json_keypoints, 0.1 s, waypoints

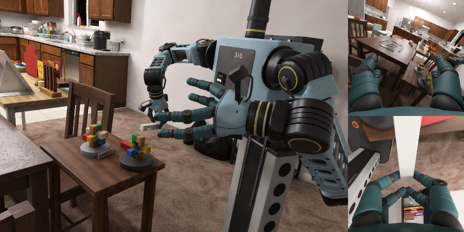R 236 -285 884, -28 -17 -95, 37 -93 6, 17, tips 18 -15 130, 19 17 131, -19 5 126, -19 -5 127. L 406 268 1125, 65 -76 -7, -69 -63 36, 112, tips 19 66 131, 19 -66 131, -19 -66 131, -19 66 131. Base. Camera 602 697 1251, -38 -88 -30, -92 36 11
{"right": {"points": [269.8, -264.6, 997.8, 229.7, -268.2, 883.3, 243.2, -302.2, 885.5], "thumb": [18.3, -15.5, 130.1], "index": [18.6, 17.3, 131.0], "middle": [-18.6, 4.8, 126.4], "ring": [-18.6, -5.4, 126.6]}, "left": {"points": [328.5, 358.6, 1134.0, 360.6, 226.4, 1148.9, 451.9, 308.9, 1101.9], "thumb": [18.6, 66.1, 131.0], "index": [18.6, -66.2, 131.0], "middle": [-18.6, -66.2, 131.0], "ring": [-18.6, 66.2, 131.0]}, "base": [0.0, 0.0, 0.000]}

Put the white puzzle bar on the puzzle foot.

{"right": {"points": [261.3, -248.3, 967.3, 217.6, -262.4, 855.9, 228.9, -281.0, 855.9], "thumb": [18.4, 7.9, 119.3], "index": [18.6, -18.2, 110.0], "middle": [-18.6, -15.3, 113.6], "ring": [-18.6, 15.0, 113.7]}, "left": {"points": [328.1, 358.5, 1134.0, 360.3, 226.3, 1148.9, 451.6, 308.8, 1102.0]}, "base": [0.1, -0.2, 0.000]}
